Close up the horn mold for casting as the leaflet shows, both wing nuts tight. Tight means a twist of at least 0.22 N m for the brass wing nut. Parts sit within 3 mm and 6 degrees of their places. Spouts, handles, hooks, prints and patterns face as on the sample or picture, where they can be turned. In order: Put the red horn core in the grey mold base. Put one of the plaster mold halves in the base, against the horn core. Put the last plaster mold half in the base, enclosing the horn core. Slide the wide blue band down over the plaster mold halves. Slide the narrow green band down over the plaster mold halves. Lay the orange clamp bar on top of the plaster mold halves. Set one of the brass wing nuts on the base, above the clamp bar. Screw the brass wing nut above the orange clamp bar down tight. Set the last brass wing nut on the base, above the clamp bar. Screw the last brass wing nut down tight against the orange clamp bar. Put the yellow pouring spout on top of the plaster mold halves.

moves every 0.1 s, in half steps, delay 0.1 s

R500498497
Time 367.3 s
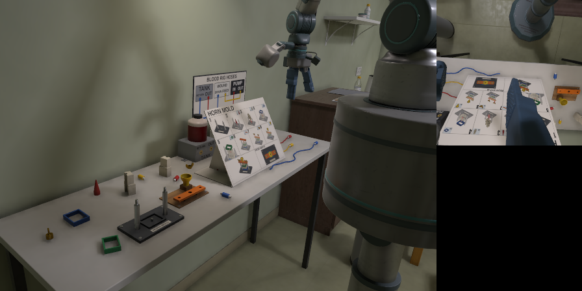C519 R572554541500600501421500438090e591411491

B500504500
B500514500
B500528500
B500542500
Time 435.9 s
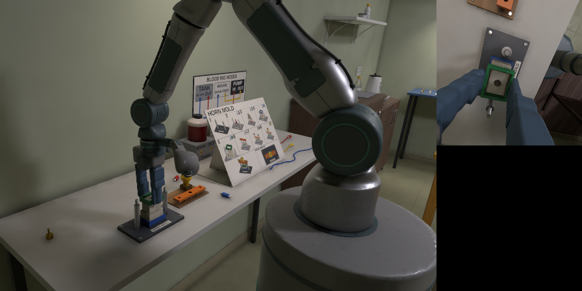C519 R464616451505600495579493439040e508472430

R500516497
R500516497
R500514497
R500514497
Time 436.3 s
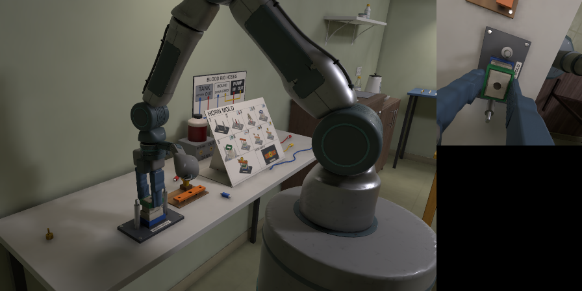C519 R464618451505600495579493439040e507473430

R500516497
R500516497
R500514497
R500514497
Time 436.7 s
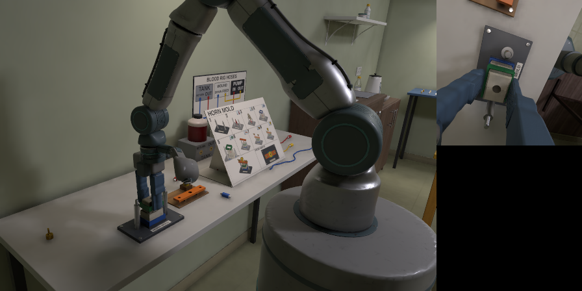C519 R464621451505600495579493439040e505475431

R500516497
R500516497
R500516497
R500512497
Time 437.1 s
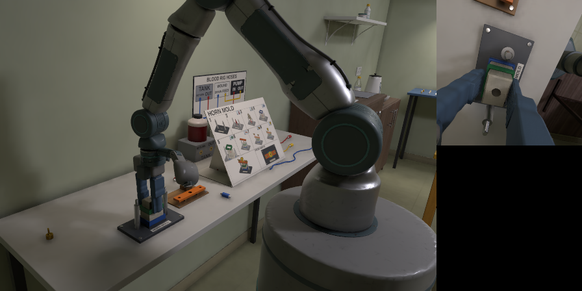C519 R464623451505600495579493439040e504476432

R500510497499500498500
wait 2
R502510496499500498510
R502510496499500498509
R503510495
R503502495
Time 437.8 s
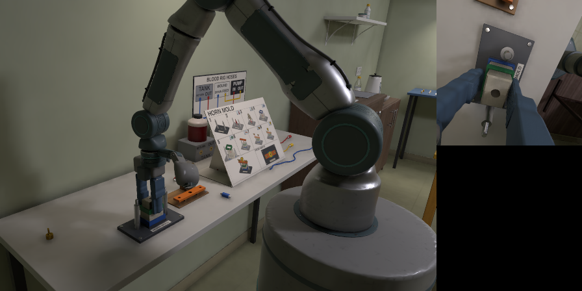C519 R464624451505600495579493439050e503477432

hold
R502496496
hold
hold
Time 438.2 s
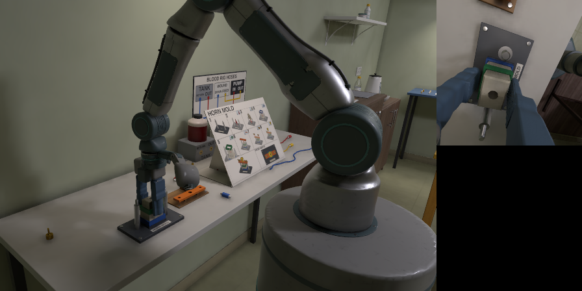C519 R464624451505600495579493439049e503477432

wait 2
R500488497
R500474497
R502450496
R507432499
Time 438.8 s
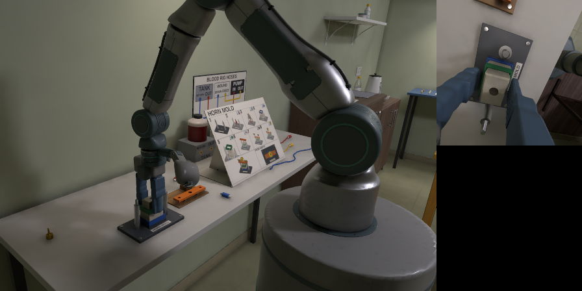C519 R464622451505600495579493439049e505475431

R520424525499502498500
R536432556498502494496
R548456585496502493500
R556484602495502491495
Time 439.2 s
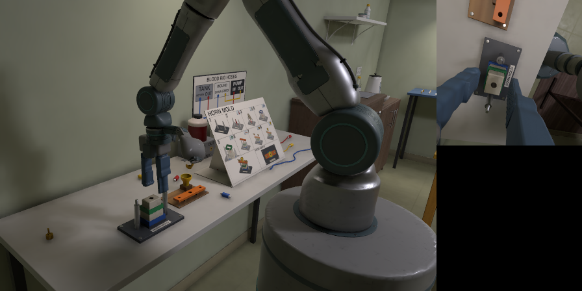C519 R469607457507600494578491438047e515467430

R559502610494500490500
R559514608495498488500
R555534599496498490500
R544556581496500493500
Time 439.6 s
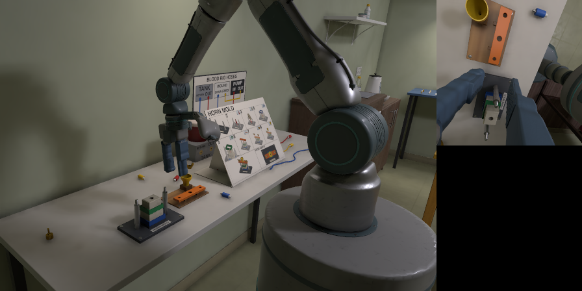C519 R481606480513599489577483439042e520470444

R526570546
R511572515
R500556497
R499534496
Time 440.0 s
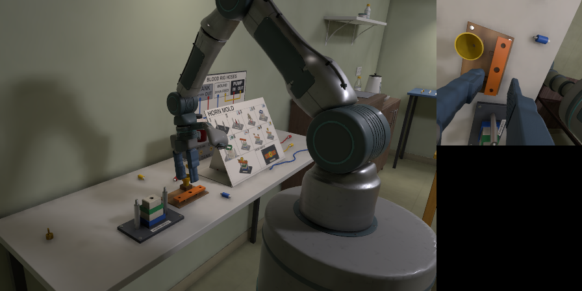C519 R488617491516598486577479439042e517481456

R500514497
hold
hold
hold
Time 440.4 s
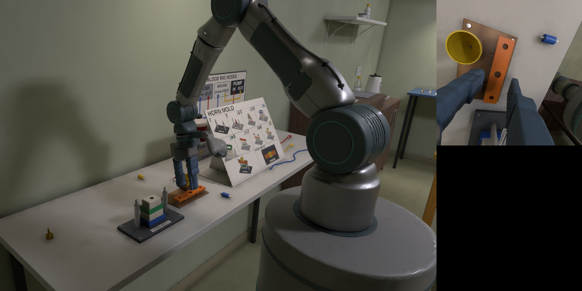C519 R488624491516598487577479439042e515484458

R499506499
R499514499
R500524500
R499530501
R497528500
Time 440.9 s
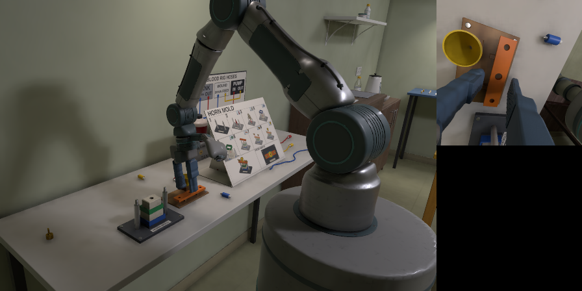C519 R487627492516598487577479439042e514486459

R496518498
hold
hold
R501498499500500500476
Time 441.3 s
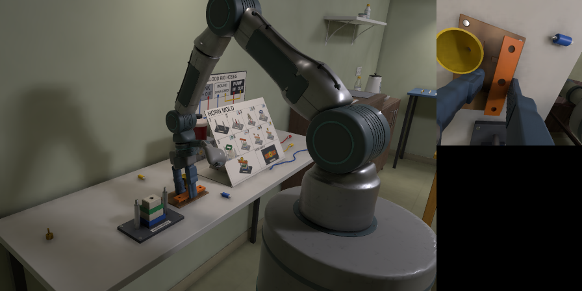C519 R487632492516598487577479439042e513489460

hold
R500498497
hold
hold
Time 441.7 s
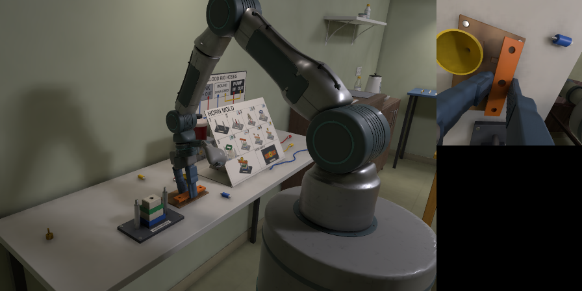C519 R487632492516598487577479439027e513489461

hold
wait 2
R500486497
R500470497
R500446497
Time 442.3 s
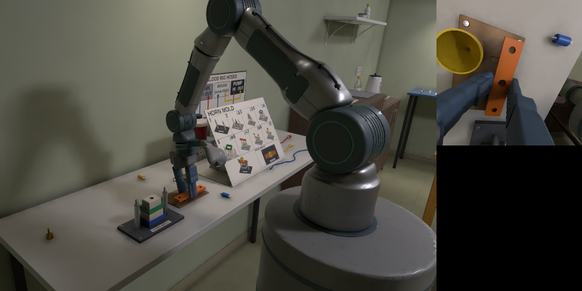C519 R487631492516598487577479439027e513489460

R496426493
R481412465
R462408437501502499500
R449418413
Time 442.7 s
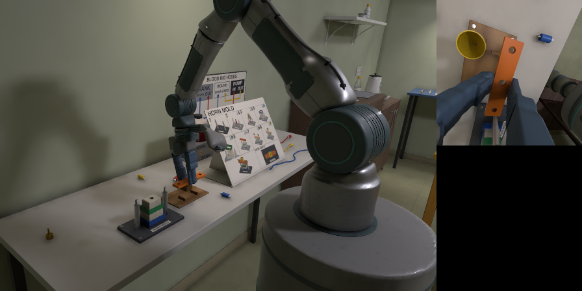C519 R485616490516598487577480439027e517479453

R442430404500504500500
R439440395
R438446393
R438466393497498500500
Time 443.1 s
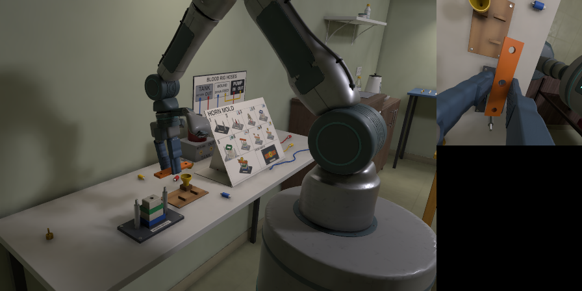C519 R473601470516598488575480437027e517469437

R443490402497496500500
R461532437497496500500
R484562474
R499560496
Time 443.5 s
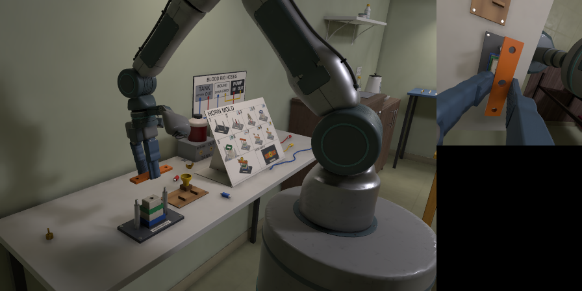C519 R462599451517598488577479439027e512468428

R501538499
R503516497
R500504497
hold
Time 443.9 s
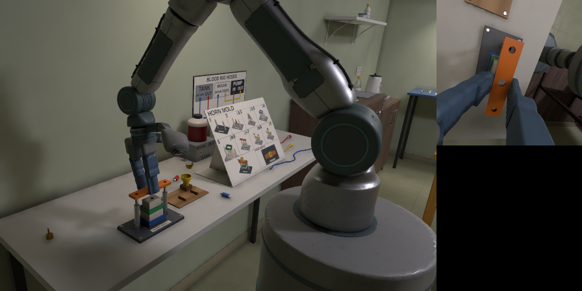C519 R462608451517598487577479439027e507473430

hold
R499500499
R499504499499500499500
R499508499497500497500
R499508499
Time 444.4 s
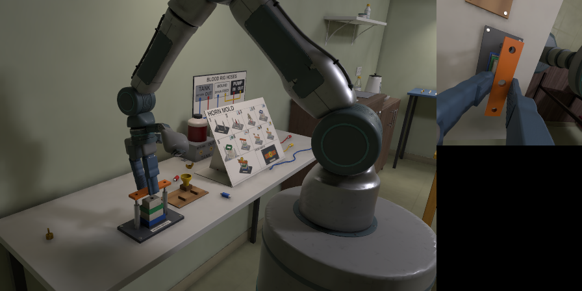C519 R462609451517598487577478439027e507473430

R499508499499500499500
R501508499
R501508499
R499510499
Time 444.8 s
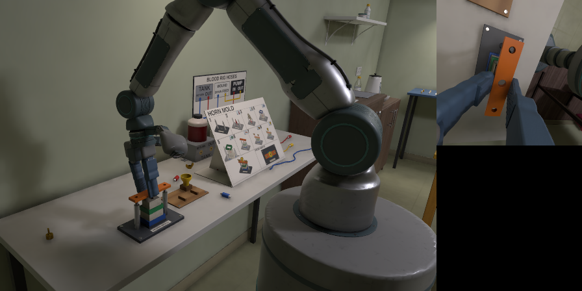C519 R462611451519597485576476440027e505475432

R497510497
R497508497
R499508499
R499508499
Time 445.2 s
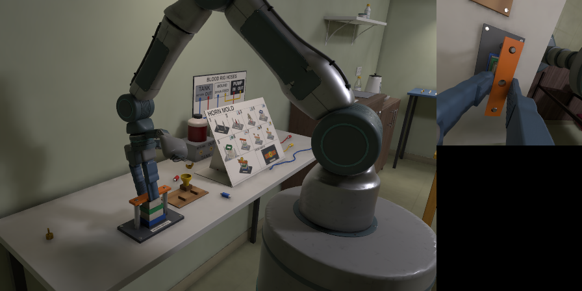C519 R462613451519597485576476440027e504477432

R499508499
R499508499
R500498497
hold
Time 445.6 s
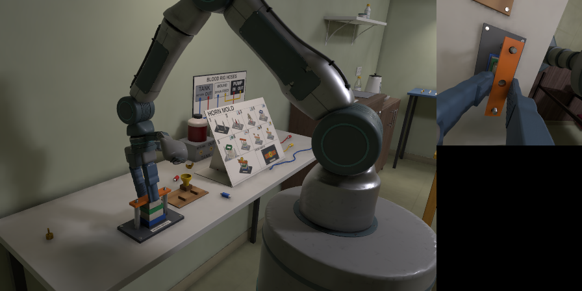C519 R462614451518597485576477440027e503477433

hold
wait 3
R500498497500500500510
R501498496500500500509
hold
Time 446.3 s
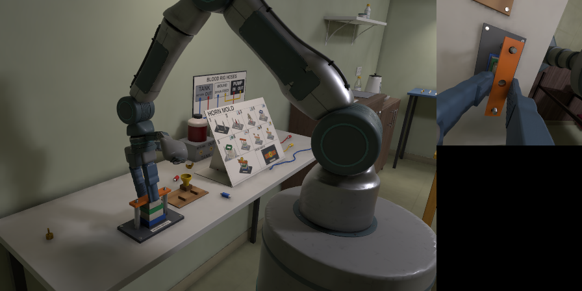C519 R462614451518597485576476440027e503477433

R503498494
hold
hold
hold
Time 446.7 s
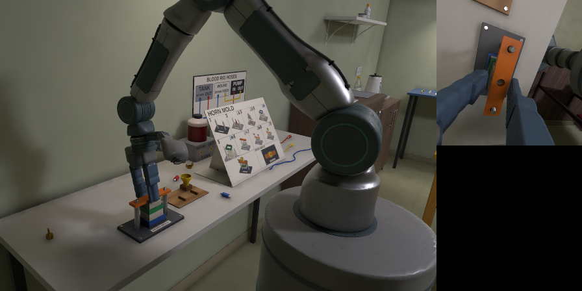C519 R462614451518597485576476440036e504477432

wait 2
R501488499
R503476500
R505460511503500500500
R508452531504500499497
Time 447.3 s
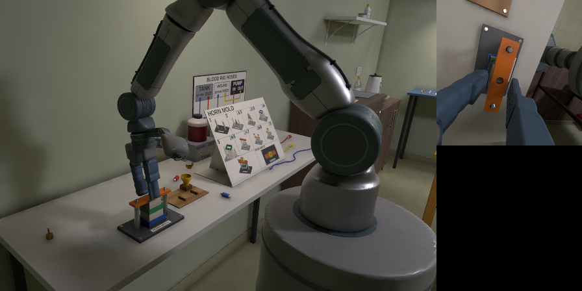C519 R463611451518597485576477440036e505475432

R508462569506504497497
R512482602507506493500
R511500618509504492500
R511512622511500492500
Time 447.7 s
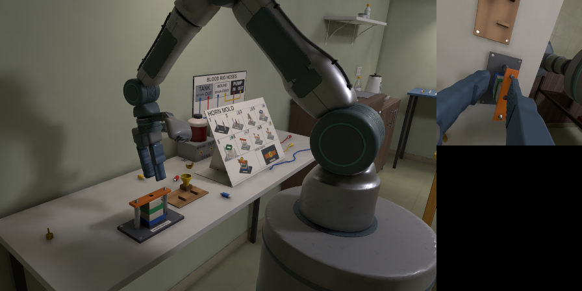C519 R465604468521597489574477437033e509474436

R512516624515498490500
R510518626517498489497
R510518626518496487500
R512518626518496487500
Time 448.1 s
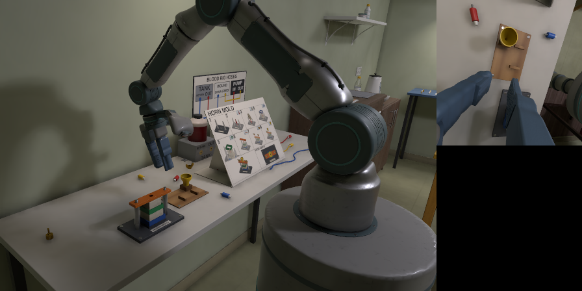C519 R467607492527596496573477435030e507484448

R514516626520496486500
R513516626519498485496
R511518625520500484500
R512520626522502485500
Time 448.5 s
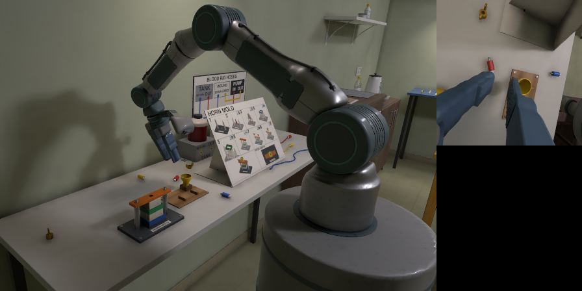C519 R470611524538592509571477433026e504498460

R516524621522504485500
R521530611520506486500
R522536588516506490500
R524536562513506493500
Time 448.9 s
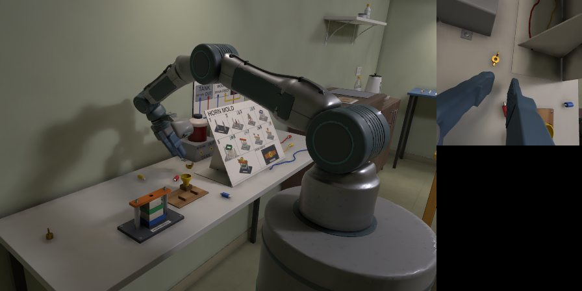C519 R474617549548585519565479427026e502520470

R518528536
R512520516506500500500
R506510503
hold
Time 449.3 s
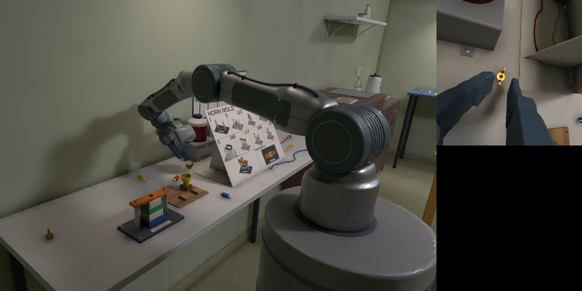C519 R478623557551584521563481425026e503534475

hold
hold
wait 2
R503496494
hold
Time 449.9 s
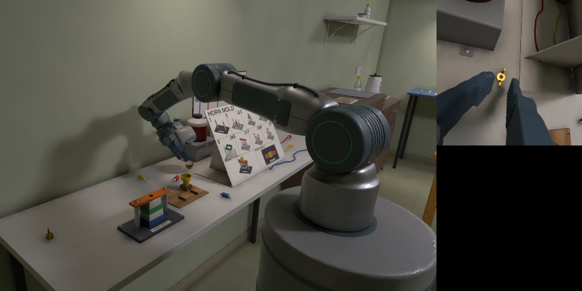C519 R478623557550584522563481425026e503533475

hold
hold
R506502497
R511508499
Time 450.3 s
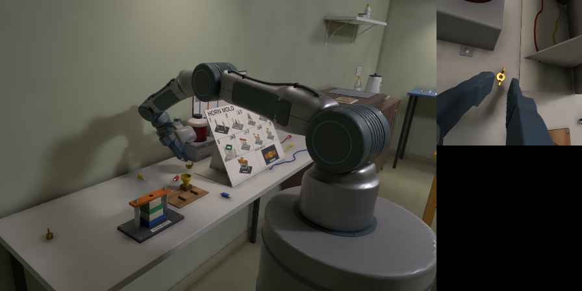C519 R478623556550584522564481425026e503533475

R517518505500502500500
R519526509501504499500
R520530513
R519530512500502500500
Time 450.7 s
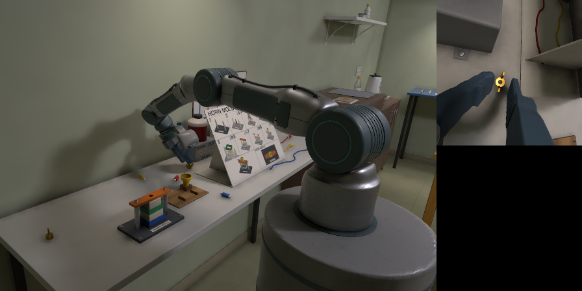C519 R481627558551583521562481424026e504537476

R513520509500502500500
R509512505
hold
R504498495
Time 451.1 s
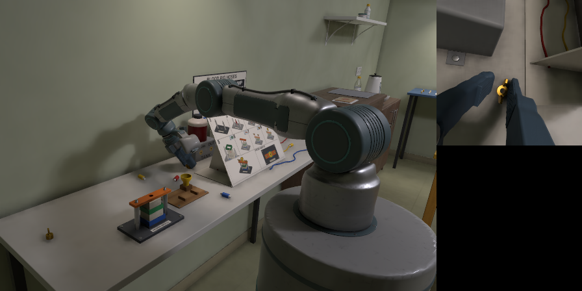C519 R483633561552583520561481423026e506545478

hold
R502498494500500500484
hold
hold
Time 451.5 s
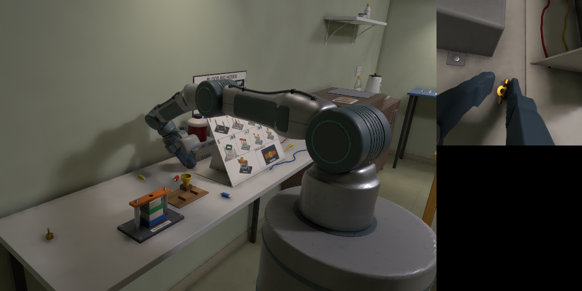C519 R483633562551583520561481423019e506545478

hold
hold
R505498494500500500495
hold
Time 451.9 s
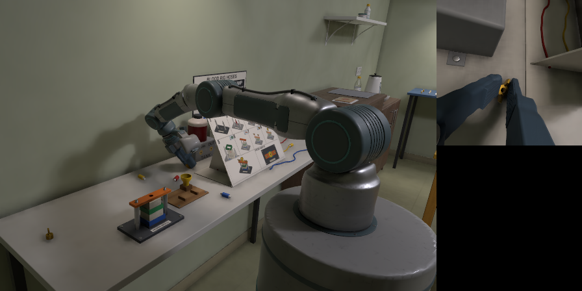C519 R483633562552583520561481423014e506545478

hold
hold
R499490489
R493478481
